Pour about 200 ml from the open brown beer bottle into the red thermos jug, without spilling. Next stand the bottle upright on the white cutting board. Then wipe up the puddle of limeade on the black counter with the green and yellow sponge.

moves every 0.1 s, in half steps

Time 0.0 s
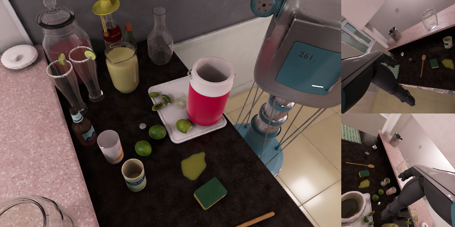C554 R522562394500600500460500408096t515488623i521606624m504606625e537556474 L603561346500600500540500592096t515512623i521394624m504394625e679545367

hold
R500504500 L500504500
R500512500e497512497 L500512500e497516491
R499522498e495526494 L499522498e494532486
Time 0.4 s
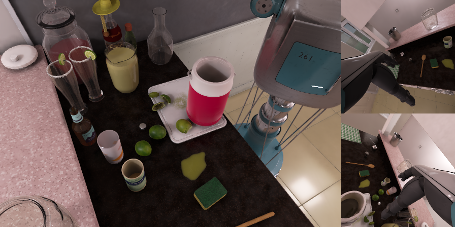C554 R522563394500600500460500408096t515488623i521606624m504606625e537557474 L603562346500600500540500592096t515512623i521394624m504394625e679546366

R499534498e495538494 L499534496e492542485
R499542498e495546496 L499544498e494548484
R500552500e490552497 L500552500e496552480
R501556498e488554498 L501556498e498552479
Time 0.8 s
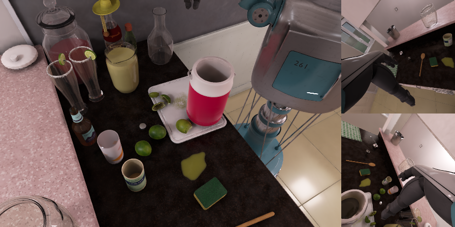C554 R521574393500600500460500408096t515488623i521606624m504606625e535566474 L603573345500600500540500592096t515512623i521394624m504394625e678556362

R499552498e490550497 L499550498e497550480
R499544498e493546494 L499546498e494546486
R500542500e493546494 L500544500e495546488
R500544500e493548494 L500544500e496546486
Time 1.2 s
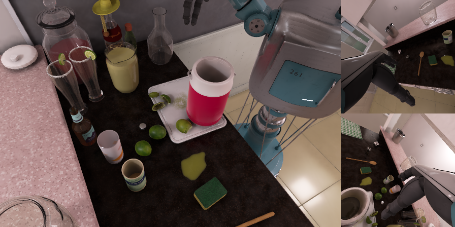C554 R521584393500600500460500408096t515488623i521606624m504606625e534577473 L603583345500600500540500592096t515512623i521394624m504394625e678566358

R500542500502500499500e495546494 L500542500502500499500e493546488
R498542499e495546494 L500542500e493544488
R500540500500500500500e495546494 L500542500e495544488
R500542500e493550496 L500542500e496544486
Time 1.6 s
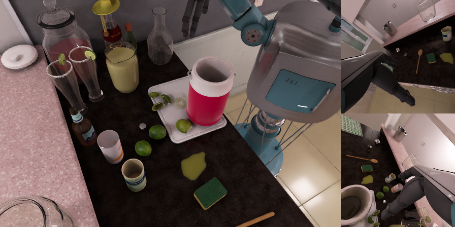C554 R521592393500600500460500408096t515488623i521606624m504606625e532587472 L603592345500600501540499592096t515512623i521394624m504394625e677576355

R500544500e493548496 L500542500e496544486
R500544500e493548496 L500544500e496544484
R500540500e495546494 L500540500e496544486
R500540500e493548494 L500540500e494544486
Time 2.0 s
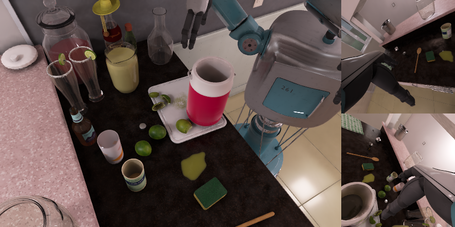C554 R521601393500600500460500408096t515488623i521606624m504606625e531597471 L603600345500600501540499592096t515512623i521394624m504394625e676585352

R500542500e493548494 L500542500e494544486
R500542500e493548494 L500542500e494544486
R501542502e493548494 L499542502e494544484
R501540502e493548494 L501540502e494544486
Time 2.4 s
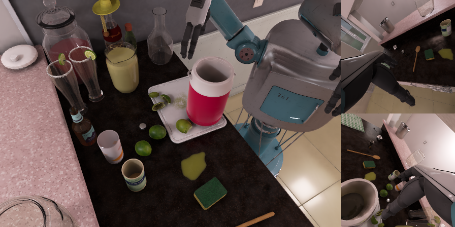C554 R521610393500600500460500408096t515488623i521606624m504606625e529607470 L603609345500600501540499592096t515512623i521394624m504394625e674594349

R501534502e498546493 L501534502e491542487
R501526502e500538492 L501526502498500499500e490538493
R501514502e501524496 L501514504e491526495
R503504505
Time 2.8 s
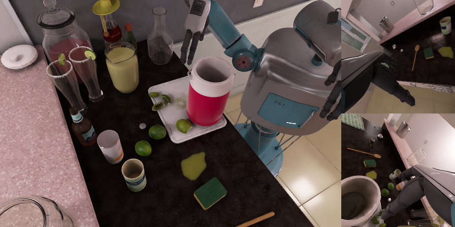C554 R521615393500600500460500408096t515488623i521606624m504606625e529615468 L603614346500600500540500592096t515512623i521394624m504394625e673602347

hold
R500502500500500500500
hold
L501502498
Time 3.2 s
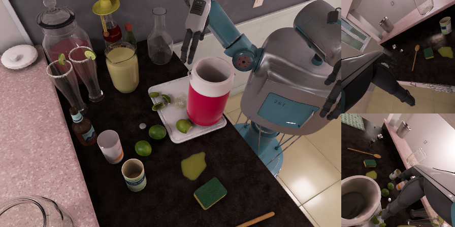C554 R521615393500600500460500408096t515488623i521606624m504606625e529615469 L603614346501600500540500592096t515512623i521394624m504394625e672602347

hold
R494500500499500504500
R483502501498502508500
R468502501497504511500
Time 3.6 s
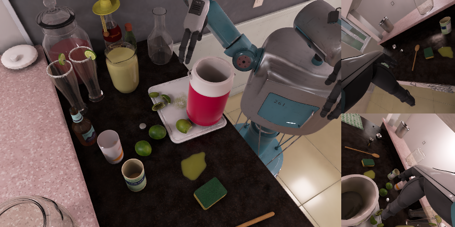C554 R519615394497600499459498409096t515488623i521606624m504606625e529616469 L603614346500600500540500592096t515512623i521394624m504394625e673602347

R456502501495506515500
R441504501494508521500
R429506500492510527500
R418508496489512528500
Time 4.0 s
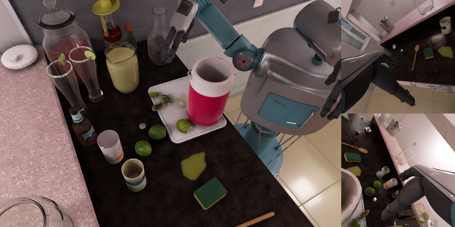C554 R505616394481598495455486412096t515488623i521606624m504606625e527619470 L603614346500600500540500592096t515512623i521394624m504394625e673602347

R412510493487516530500
R410514488485520531500
R411516484485522529500
R415518477484522526500
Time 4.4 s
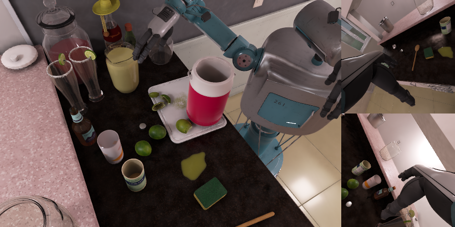C554 R486618391460591489447468421096t515488623i521606624m504606625e522626471 L603614346500600500540500592096t515512623i521394624m504394625e673602347

R419520472480524523500
R425524465480526519500
R430526462478528516500
R437526458476528512500
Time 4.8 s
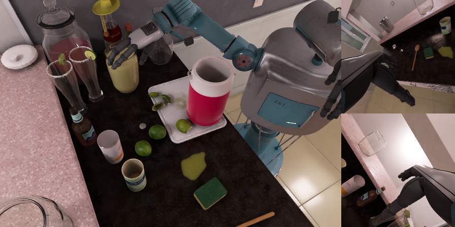C554 R470623383447583485439450439096t515488623i521606624m504606625e519631469 L603614346500600500540500592096t515512623i521394624m504394625e673602347

R442526456474528509500
R447526453474528505500
R452526452473528500500
R458526452472526496500
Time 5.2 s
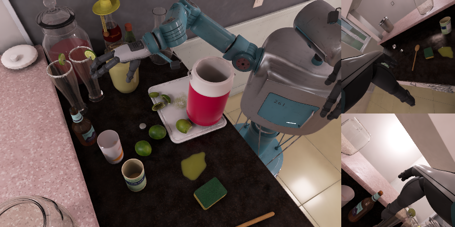C554 R459628373442579481430440462096t515488623i521606624m504606625e517628462 L603614346500600500540500592096t515512623i521394624m504394625e673602347

R462526451471524493500
R468524455471524491500
R469522457470522489500
R473520458469520486500
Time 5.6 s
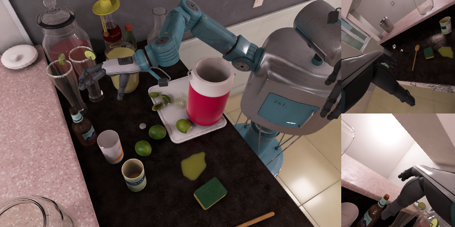C554 R452633364444579474421440488096t515488623i521606624m504606625e517623451 L603614346500600500540500592096t515512623i521394624m504394625e673602347

R474520461469518485500
R474518467470516483500
R475516472470514483500
R473514477470512483500
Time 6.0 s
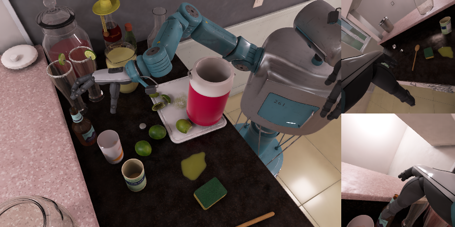C554 R447637356450579463414450510096t515488623i521606624m504606625e516623441 L603614346500600500540500592096t515512623i521394624m504394625e673602347

R472512481468510480500
R470510489469508478500
R468508495469506478500
R464506502469504478500
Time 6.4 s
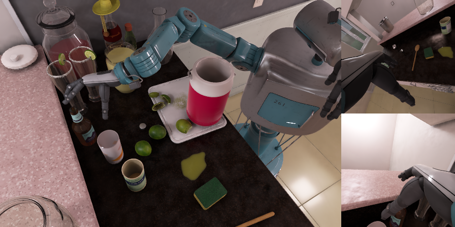C554 R441638354460576448408468524096t515488623i521606624m504606625e515625437 L603614346500600500540500592096t515512623i521394624m504394625e673602347

R460506509469500478500
R455504518469496478500
R450504529471494479500
R447506536472494481500
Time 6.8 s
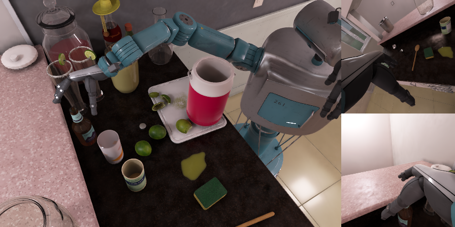C554 R432639357474568432404489526096t515488623i521606624m504606625e512630439 L603614346500600500540500592096t515512623i521394624m504394625e673602347

R447510538475494484500
R457516531481496488500
R469526520486498492500
R482522511 L500500500
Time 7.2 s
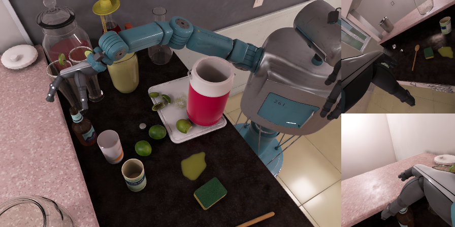C554 R424643363481561423403500524096t515488623i521606624m504606625e510635440 L603614346500600500540500592096t515512623i521394624m504394625e673602347

R493512504
R500502500
L500500500499500502500
hold
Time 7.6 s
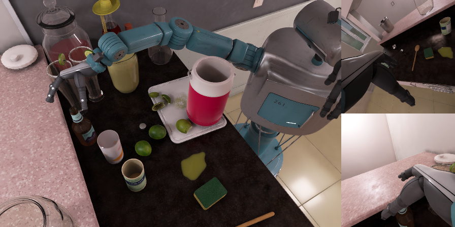C554 R424644363481560423403500524096t515488623i521606624m504606625e510636440 L603614346500600500540500592096t515512623i521394624m504394625e673602347

hold
R503510505t500504501i500497501m500496500
R506524508500502500500i500495501m500495500
R509542513500504500500m500495500
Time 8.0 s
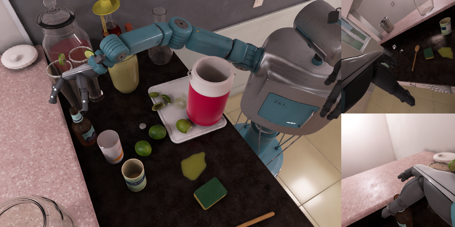C554 R424646364480560423403500525096t515491624i521603625m504603625e510637443 L603614346500600500540500592096t515512623i521394624m504394625e673602347

R511556514t500503500i500497500m500499500
R512576516502504499500t500508501i500497501m500499500
R512594516502506499500t500503500i500498500m500498500
R507606511502506499500t500504501i500497501
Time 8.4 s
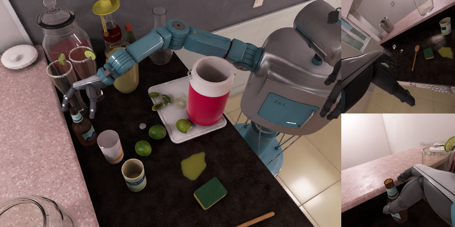C554 R427664367477561424404500529087t515497625i521598626m504600625e508644451 L603614346500600500540500592096t515512623i521394624m504394625e673602347

R503610505502506499500t500498500i500500499m500498500
R497604495
R492590485m500499500
R488568478502502501500i500501500
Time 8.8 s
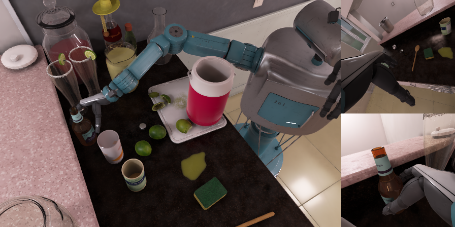C554 R425684366476562426405500531088t515495625i521598625m504599625e507649450 L603614346500600500540500592096t515512623i521394624m504394625e673602347

R487548473
R489528474
R490518476
R493510481
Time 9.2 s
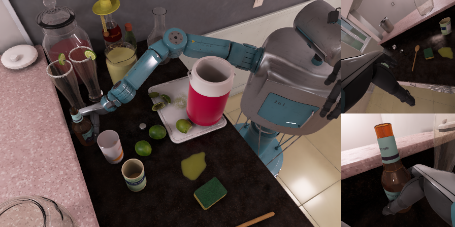C554 R423690361475563426405499532089t515495625i521599625m504599625e507648442 L603614346500600500540500592096t515512623i521394624m504394625e673602347

R494508484
R497504489
hold
hold
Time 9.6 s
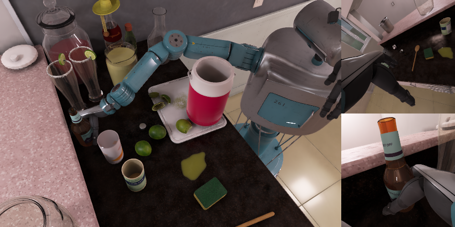C554 R423691359475563426405499532089t515495625i521599625m504599625e507648439 L603614346500600500540500592096t515512623i521394624m504394625e673602347

Rt500499500i500497500m500497500
Ri500495500m500495500
Ri500495500m500495500
Ri500495500m500495500
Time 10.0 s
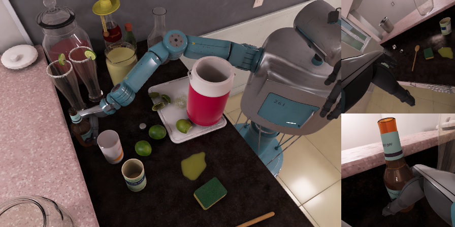C554 R423691359475563426405499532085t515494625i521594625m504594625e507648439 L603614346500600500540500592096t515512623i521394624m504394625e673602347

Ri500495500m500495500
Ri500495500m500495500
Ri500495500m500495500
Ri500495500m500495500
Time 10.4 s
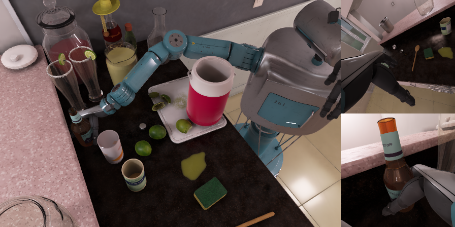C554 R423691359475563426405499532078t515494625i521587625m504588625e507648439 L603614346500600500540500592096t515512623i521394624m504394625e673602347

Ri500495500m500495500
Ri500495500m500495500
Ri500495500m500495500
Ri500495500m500495500
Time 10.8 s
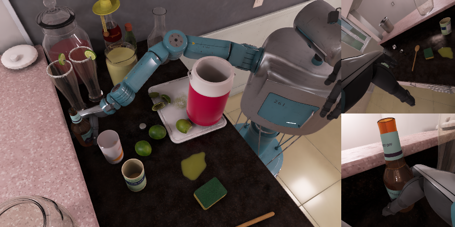C554 R423691359475563426405499532072t515494625i521581625m504581625e507648439 L603614346500600500540500592096t515512623i521394624m504394625e673602347

Ri500495500m500495500
Ri500495500m500495500
Ri500495500m500501500
R500500500i500495500
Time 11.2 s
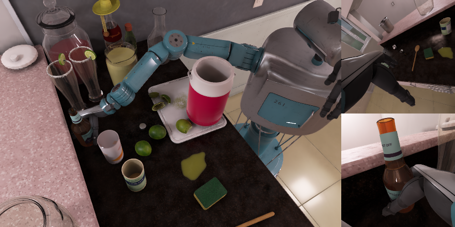C554 R423691359475563426405499532068t515494625i521575625m504580626e507648439 L603614346500600500540500592096t515512623i521394624m504394625e673602347

Ri500495500
Rt500505501i500497500m500497500
Rt500518502i500491498m500493499
Rt501529502i500485496m500490498
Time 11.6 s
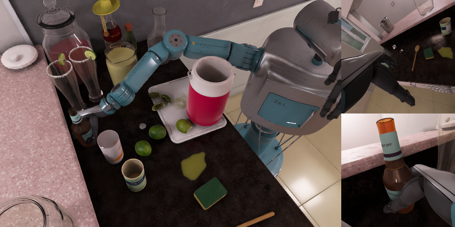C554 R423691359475563426405499532061t515499626i521572625m504578625e507648439 L603614346500600500540500592096t515512623i521394624m504394625e673602347

Rt501528500i499482494m500490497
Rt501522498i499480494m500487496
Rt501519498
Rm500488497
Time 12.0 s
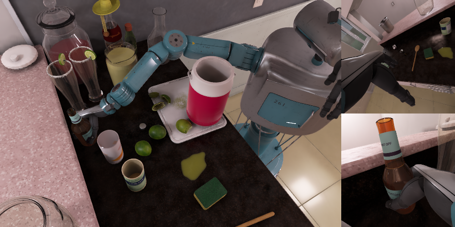C554 R423691359475563426405499532047t515509625i521568624m504575625e507648439 L603614346500600500540500592096t515512623i521394624m504394625e673602347

hold
hold
R502494501
R505486504
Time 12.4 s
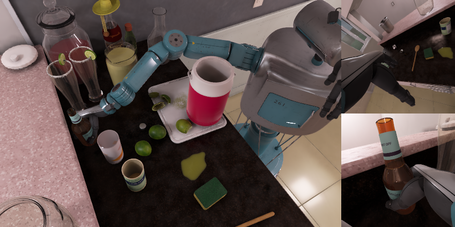C554 R423691359475563426405499532047t515509625i521568624m504574625e507648439 L603614346500600500540500592096t515512623i521394624m504394625e673602347

R514476508
R525468514
R539462524
R548456529
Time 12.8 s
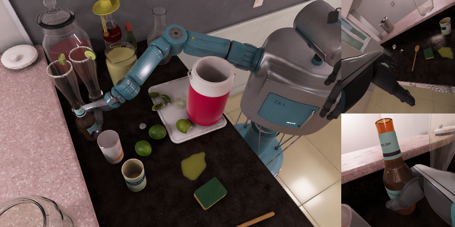C554 R427685362475563426405499532047t515509625i521568624m504574625e507648447 L603614346500600500540500592096t515512623i521394624m504394625e673602347

R550446529
R546440526
R534444519
R520456510
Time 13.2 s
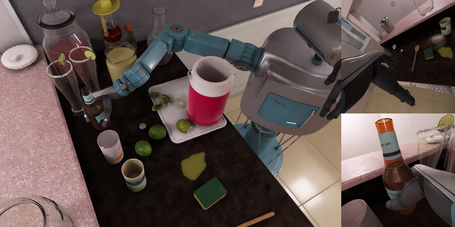C554 R437673367475562426405499532047t515509625i521568624m504574625e508653458 L603614346500600500540500592096t515512623i521394624m504394625e673602347

R509474505
R504488501
hold
hold
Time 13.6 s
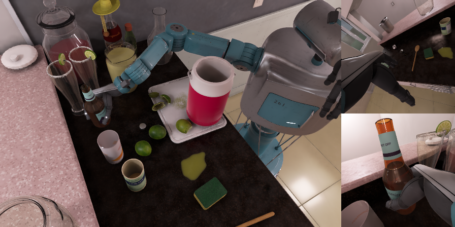C554 R437671368475563426405499532047t515509625i521568624m504574625e509653458 L603614346500600500540500592096t515512623i521394624m504394625e673602347

hold
R500494500 L502496501
R502486501e500490500 L501490502e499494504
R501474502e503472503 L503480505e498484506
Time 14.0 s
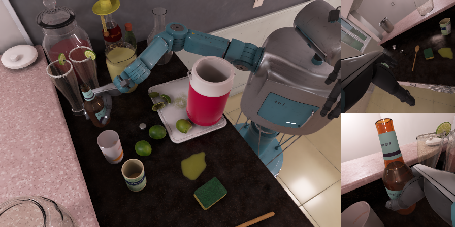C554 R437670368475563426405499532047t515509625i521568624m504574625e509652458 L603612346500600500540500592096t515512623i521394624m504394625e673601347

R503464503e505454504 L503468505e500472506
R503456503498500499500e506438502 L503460503e502462509
R501450502e508430500 L502452501e502458513
R499444502e509428498 L502446501e501456519
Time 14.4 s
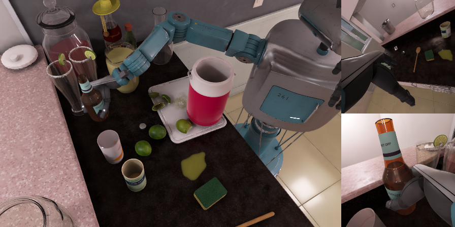C554 R437660368475562425405500532047t515509625i521568624m504574625e510641459 L603603347500600500540500592096t515512623i521394624m504394625e673594350

R502446501e507434498 L500450500e499458516
R501450502e507436498 L502454501e502458513
R501454502e507438498 L502456501e503458511
R502454501e507438496 L500456500e503458511
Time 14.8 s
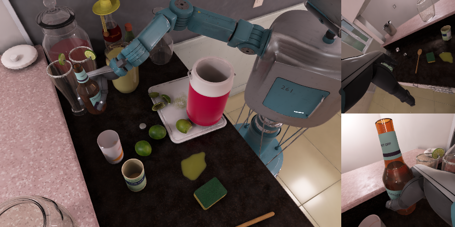C554 R438650368475562426405500532047t515509625i521568624m504574625e511627458 L604593347500600500540500592096t515512623i521394624m504394625e673585353

R502456501e507440496 L500456500e501458511
R500454500e507442496 L500458500e503458509
R499454502e506442495 L502458501e503458509
R502452501e507442496 L502456501e501458511
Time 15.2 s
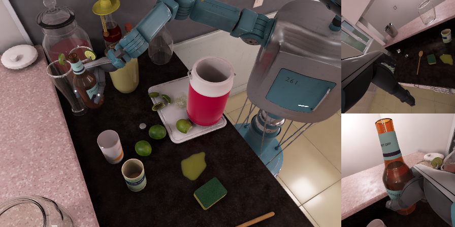C554 R437641368475562426405500532047t515509625i521568624m504574625e513615458 L604584347500600500540500592096t515512623i521394624m504394625e673576355

R502456501e506446495 L501456498e501460511
R502458501e506450495 L501460498e502460509
R500458500e506450495 L500460500e502460509
R500456500i500484496m500491498e506450495 L500460500e502460507
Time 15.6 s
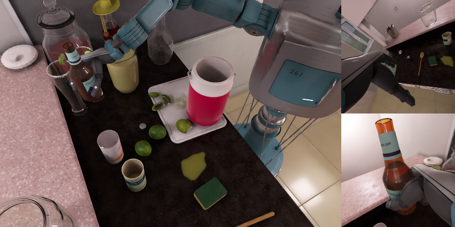C554 R437632368475562426405500532047t515509625i521568624m504574625e514604457 L603575347500600500540500592096t515512623i521394624m504394625e674568358

R502456501e506450495 L500458500e502458507
R502454501e506448495 L502456499e502458509
R502454501e506450495 L502456501e502460509
R502460501e504454495 L501460498e500460506
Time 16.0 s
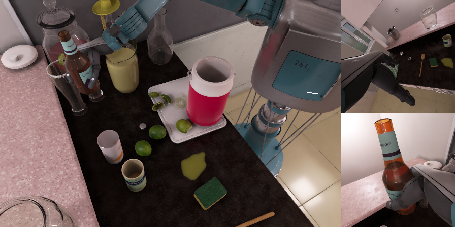C554 R438624368475562426405500532047t514509625i522568625m504574625e515594456 L603566347500600500540500592096t515512623i521394624m504394625e674559359

R500458500e504454495 L501460498e500458506
R500456500e504452495 L500458500e500458506
R502454501502500499500e504452495 L500458500e500458506
R502458501e504454495 L501462498e501458504
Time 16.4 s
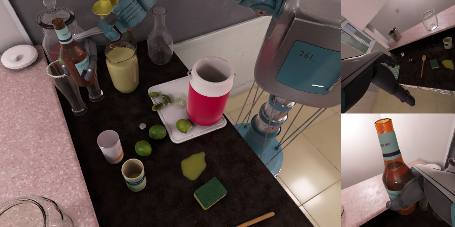C554 R437615368475562426405500532047t514509625i522568625m504574625e515584455 L603558346500600500540500592096t515512623i521394624m504394625e674550361

R500466500e504458495 L501470498e504462499
R500478500e501468496 L501478498e503472497
Re501484498 Le501486498
Rt503518499i499484495
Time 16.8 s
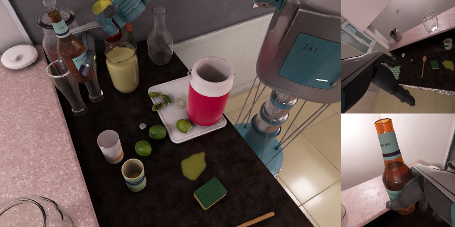C554 R437612368475563426405500532047t514509625i522568625m504574625e516578454 L603554346500600500540500592096t515512623i521394624m504394625e675545360

hold
hold
R502494501
hold
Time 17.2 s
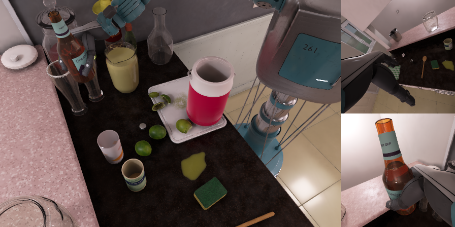C554 R437612368475563426405500532046t515509625i521567625m504573625e516578454 L603554346500600500540500592096t515512623i521394624m504394625e675545360

R502496499
R505500497500496500500
R511502493499490502500
R517504491499484502500
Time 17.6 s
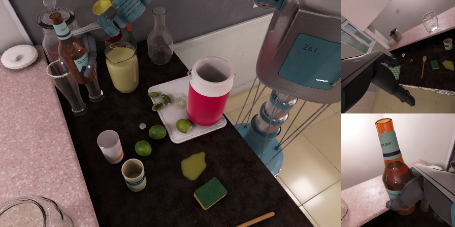C554 R439612366478562425404499527046t515509625i521567625m504573625e516578454 L603554346500600500540500592096t515512623i521394624m504394625e675545360

R527506487502478501500
R541508489504474501500
R552510495505468504500
R565510505509464505500
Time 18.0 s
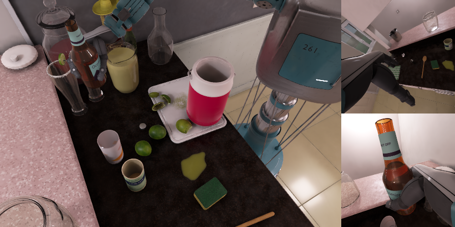C554 R448615364492564424400497507046t515509625i521567625m504573625e515580460 L603554346500600500540500592096t515512623i521394624m504394625e675545360

R576508517510464507500
R584506525511464512500
R588508533512466514500
R589508537514466517500
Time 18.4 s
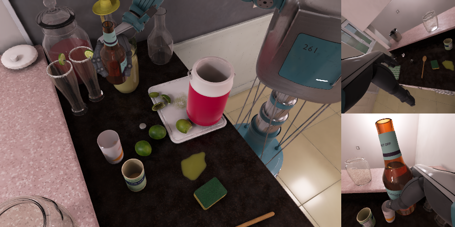C554 R466617370504570429402488483046t515509625i521567625m504573625e515592474 L603554346500600500540500592096t515512623i521394624m504394625e675545360

R588508541515466519500
R584510542515468521500e521622533
R579512544514470523500e527600527
R574514545513472525500e531580528
